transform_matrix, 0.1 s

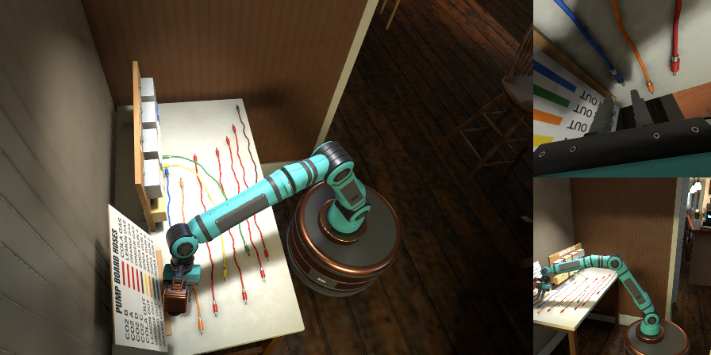R 929 293 71, 14 48 -87, -96 29 0, 28. Camera 908 649 1229, -28 -52 -81, -94 31 12
matrix: -0.249 -0.958 0.143 0.929 -0.830 0.287 0.478 0.293 -0.499 0.001 -0.867 0.071; gripper: 0.028

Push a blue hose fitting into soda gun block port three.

matrix: -0.239 -0.955 0.174 0.931 -0.771 0.296 0.563 0.294 -0.590 0.000 -0.808 0.060; gripper: 0.031
